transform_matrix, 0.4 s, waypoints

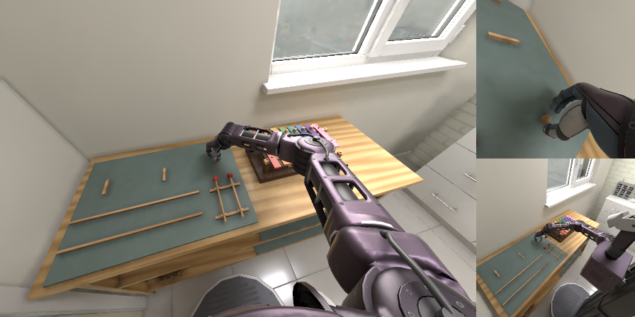R 621 -26 38, -1 0 -100, 83 55 -1, 26, tips 12 20 105, 20 58 105, 6 58 105, -8 34 55, -18 33 50. Base. Head -13 47. Camera 129 -19 552, 66 -15 -74, -22 -97 0
matrix: -0.553 0.833 -0.007 0.621 0.833 0.553 -0.001 -0.026 0.003 -0.006 -1.000 0.038; gripper: 0.026; thumb: 0.012 0.020 0.105; index: 0.020 0.058 0.105; middle: 0.006 0.058 0.105; ring: -0.008 0.034 0.055; little: -0.018 0.033 0.050
base: 0.000 0.000 0.000
head: -0.226 0.824

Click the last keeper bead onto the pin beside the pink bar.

matrix: -0.553 0.833 -0.005 0.621 0.833 0.553 0.000 -0.026 0.003 -0.005 -1.000 0.024; thumb: 0.013 0.019 0.105; index: 0.020 0.059 0.106
head: -0.225 0.824
